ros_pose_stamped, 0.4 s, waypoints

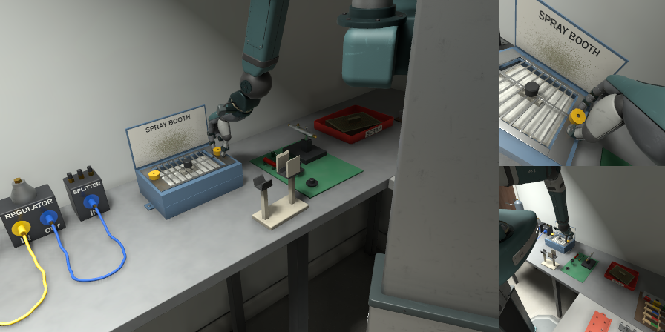R 230 574 89, -17 12 -98, 56 83 1, 19, tips 15 23 124, 15 71 125, 6 43 74. Camera -653 119 590, 80 33 -49, 35 -93 -7
pose: {position: {x: 0.2303, y: 0.5744, z: 0.0893}, orientation: {x: -0.293, y: -0.950, z: -0.033, w: 0.099}}
gripper: {position: 0.0189}
thumb: {thumb_x: 0.0149, thumb_y: 0.0231, thumb_z: 0.1243}
index: {index_x: 0.0152, index_y: 0.0709, index_z: 0.1251}
middle: {middle_x: 0.0063, middle_y: 0.0432, middle_z: 0.0737}

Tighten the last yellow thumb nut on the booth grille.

pose: {position: {x: 0.2281, y: 0.5747, z: 0.0895}, orientation: {x: -0.080, y: -0.995, z: 0.002, w: -0.056}}
gripper: {position: 0.0219}
thumb: {thumb_x: 0.0148, thumb_y: 0.0213, thumb_z: 0.1244}
index: {index_x: 0.0150, index_y: 0.0733, index_z: 0.1251}
middle: {middle_x: 0.0062, middle_y: 0.0433, middle_z: 0.0741}
